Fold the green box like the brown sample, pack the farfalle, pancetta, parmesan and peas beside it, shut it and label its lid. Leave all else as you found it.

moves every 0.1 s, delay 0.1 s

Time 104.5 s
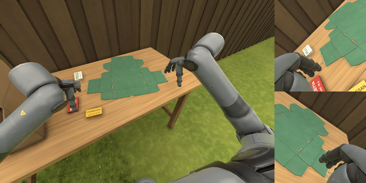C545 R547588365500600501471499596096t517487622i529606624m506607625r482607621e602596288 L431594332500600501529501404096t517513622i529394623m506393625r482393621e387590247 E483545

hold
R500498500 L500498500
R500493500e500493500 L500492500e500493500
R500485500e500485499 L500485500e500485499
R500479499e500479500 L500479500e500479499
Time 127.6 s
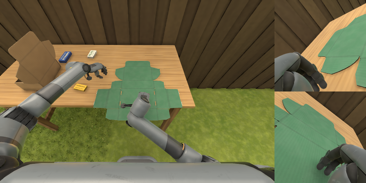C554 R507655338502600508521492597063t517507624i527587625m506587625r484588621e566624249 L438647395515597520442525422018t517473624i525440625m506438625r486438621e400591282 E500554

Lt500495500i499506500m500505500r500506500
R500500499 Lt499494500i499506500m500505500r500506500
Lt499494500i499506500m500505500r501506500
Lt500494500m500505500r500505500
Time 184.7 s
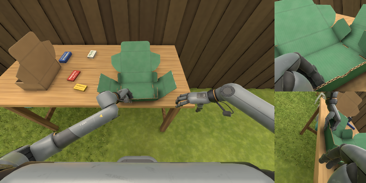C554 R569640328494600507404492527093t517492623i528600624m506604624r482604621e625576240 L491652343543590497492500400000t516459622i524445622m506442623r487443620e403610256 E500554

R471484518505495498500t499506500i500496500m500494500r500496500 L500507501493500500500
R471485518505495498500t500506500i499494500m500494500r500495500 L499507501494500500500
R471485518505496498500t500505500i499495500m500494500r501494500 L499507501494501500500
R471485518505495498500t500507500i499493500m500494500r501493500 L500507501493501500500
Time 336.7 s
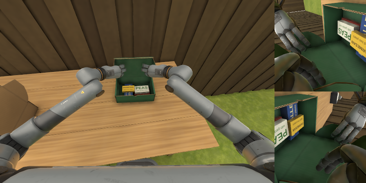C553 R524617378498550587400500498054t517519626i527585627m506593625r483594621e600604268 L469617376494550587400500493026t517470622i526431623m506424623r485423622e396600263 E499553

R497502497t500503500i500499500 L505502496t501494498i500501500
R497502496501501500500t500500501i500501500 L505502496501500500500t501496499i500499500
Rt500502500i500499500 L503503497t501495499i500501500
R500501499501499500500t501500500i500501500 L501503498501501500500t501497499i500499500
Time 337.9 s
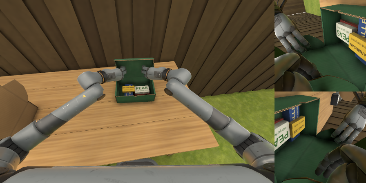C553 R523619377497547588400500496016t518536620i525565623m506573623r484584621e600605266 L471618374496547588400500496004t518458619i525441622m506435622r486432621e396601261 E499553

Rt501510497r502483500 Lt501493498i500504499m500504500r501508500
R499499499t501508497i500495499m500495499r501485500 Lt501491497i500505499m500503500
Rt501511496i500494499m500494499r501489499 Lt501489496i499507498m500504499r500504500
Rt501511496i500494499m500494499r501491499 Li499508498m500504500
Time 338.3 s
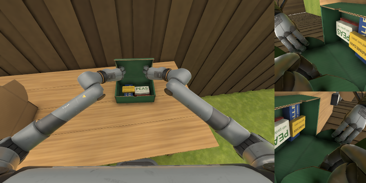C553 R523619377497547588400500496004t519541619i525559622m506565622r486568621e600605266 L471618374496547588400500496001t518458619i525441622m506439622r486438621e396601261 E499553

Ri500494499 Lt502488496i499509498m500504500r500503500
Rt501511496i499493498m500496500r500495500 Lt502488495i499510497m500503500r500503500
Rt501512496i499492498m500496500r500496500 Lt502486495i499511497m500503500r500503500
Rt501513495i499492497r500496500 Li499511496r500503500
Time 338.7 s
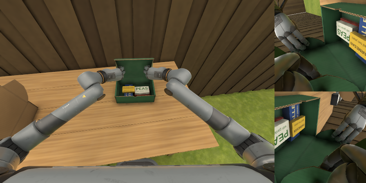C553 R523619377497547588400500496000t518542620i525558623m506559622r486561621e600605266 L471618375496547588400500496000t517457620i525442623m506443622r486442621e396601261 E499553

Rt501514495i499490497m500497500r500496500 Lt502485494i499511496m500503499
Rm500497499 Lt503484493i499512496m500503499r500503500
R499501499501499500500t502514494i499489496r500498500 L500502500
R500505493503500500500t502515494i499488496m500497500r500498500 L501507494503500500500t503483493i499513495
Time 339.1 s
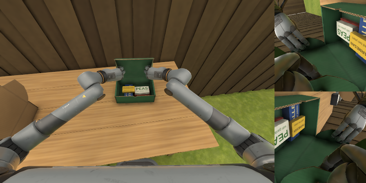C553 R523619377496547588400500496000t518543620i525558623m506557622r487557621e600605266 L471618374496547588400500496000t517457620i524442624m506444623r487445621e396601261 E499553

R500511487506500500500 L502512487506500501500m500503499
R500514483507500500500t502516493i499488496 L502515484507501501500
R500515485508500501500t502517493i499487495m500497499r500498500 L502516486507501501500
R500513490508500501500i499486495 L501515490507500500500
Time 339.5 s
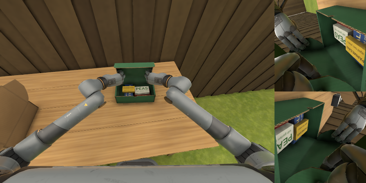C553 R524624371496536593400500496000t518543621i524558624m506556623r487555621e599610256 L471623368496536593400500496000t517457621i524442624m506445622r487446621e399607252 E499553

R500512492507500500500 L501514492507500500500
R501512494507500500500 L500513493507500501500
R501512495507500500500 L500513494507500501500
R501512495507500500500 L500513495507500501500t503482492i499514495m500501500
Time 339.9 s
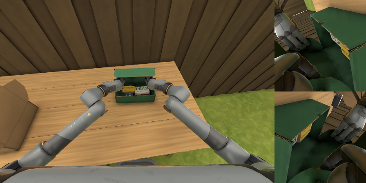C553 R524627368496526596400500496000t518543621i524558624m506556623r487554621e597613249 L471626366496526597400500496000t517457621i524442624m506444622r487446621e403612244 E499553

R501512496507500500500 L500513495506500501500
R501512497507500500500 L500513496506500501500
R501512497507500500500 L500513496507501500500
R501512498507500500500 L500513497507501500500
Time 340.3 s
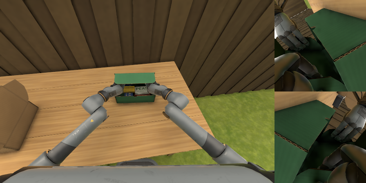C553 R524631366496515599400500496000t518543621i524558624m506556623r487554621e594615244 L470629364496515599400500496000t517457621i524442625m506444623r487446621e408616238 E499553

R501511498507500500500t503517492 L500513497506500501500
R501508499 L500509498504499501500
hold
Rt504517492i499485493r500497499
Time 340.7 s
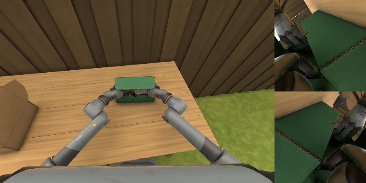C553 R525633365495509600400500496000t518543621i524557624m506556623r487553621e593616242 L470632363496508600400500496000t517457621i524442625m506444623r487446621e412618234 E499553

hold
Lt503487495i499511496m500501500
Lt501495499i500504499
Lt500501500i500499500m500499500r500499500
Lt500501500i500499500r500498500
Lt500501500i500498500m500498500r500497500
Lt500501499i500498500m500498500
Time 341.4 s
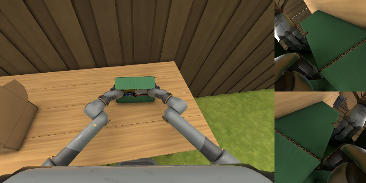C553 R525633365495509600400500495000t518543621i524557624m506556623r487553621e593616241 L470632363496509600400500496002t517460622i525441625m506443623r487444621e411618234 E499553

L500501501
hold
Lt501500499i500498500m500498500r500498500
Lt501505501i500496500m500496501r499492500
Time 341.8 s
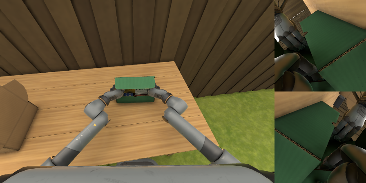C553 R525633365495509600400500496000t518543621i524557624m506556623r487553621e593616241 L470632363496509600400500496006t516462621i525439625m506441623r486442621e411618234 E499553

Rt504518492m500498500r500499500 Lt501508502m500495501
Lt501509502
L500500498t501508502
L500500482m500499500
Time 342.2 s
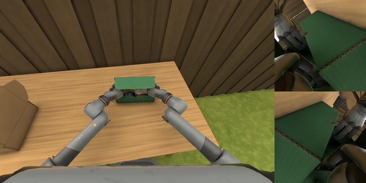C553 R525633365495509600400500495000t518543621i524557624m506556624r487554621e593616241 L470632362496509600400500496021t517472623i525435625m506436624r486435621e411618234 E499553

L500500464t500501500m500499500
L500500456t499498500
L498499457500500500500t499500500i500497500m500497501r500498500
L488498464497500500500m500497500
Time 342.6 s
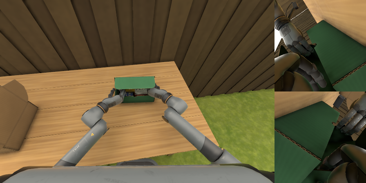C553 R525633365496509600400500496000t518543621i524557624m506556624r487554621e593616242 L470632348496509600400500496022t517473624i525435625m506435624r486435621e411615217 E499553

L477496472494500500500r500497500
L465492483491500499500t500505500i500495500m500495500r500495500
L459487492489500499500t500502500i500498500m500498500r500498500
L468484500487499497500t500506500i501495500m500494500r500495500
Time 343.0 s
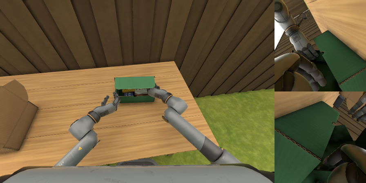C553 R525633365495509600400500495000t518543621i524557624m506556624r487554621e593616242 L459630337496519598400500496029t517476624i526430625m506430625r485430621e397601211 E499553

L482484504485498495500t500501500i500499500m500499500r500499500
Ri499485493r500500501 L492485506484497493500t500505500i500495500m500495500r500495500
L496487507484496492500t500501500i500499500m500499500r500499500
L498487507484495491500t500504500i500496500m500496500r500496500
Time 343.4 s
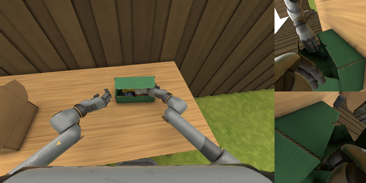C553 R525633365496509600400500496000t518543621i524557624m506556624r487554622e593616241 L452624337496541591401507492037t517480624i526426625m506426625r485426621e385591218 E499553

Rr500502500 L498486508484496491500t500501500i500499500m500499500r500499500e487485520
L500486509484496491500t500504500i500496500m500496500r500496500e486483523
Rr500499499 L501485509484496491500t500502500i500499500m500499500r500499500e486480526
Rt505518492r500496498 L501485510484496491500t500504500i500497500m500497500r500496500
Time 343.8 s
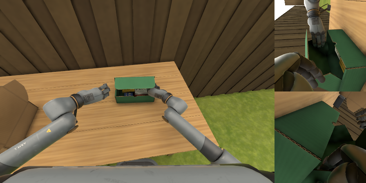C553 R525633365496509600400500496000t518543621i524557624m506556624r487556622e593616242 L452619340498562578403518483043t517483624i526423625m506423625r485423621e379583228 E499553

L502484510484497491500t500502500i500499500m500499500r500499500
L503485510484497491500t500503500i500497500m500497500r500497500
L503486510484496491500i500498500
L504487509484496491500t500503500i500497500m500497500r500497500
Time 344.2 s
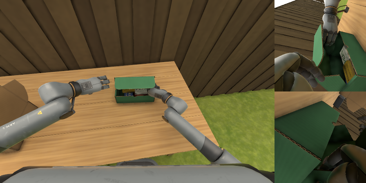C553 R525633365496509600400500496000t519543621i524557624m506556624r487554621e593616241 L453612344504581559408526472049t517486624i526421625m506420625r484420621e375572239 E499553

L504489508485497492500e498488520
L503493506491498495500e500496512
Lr500499500
hold
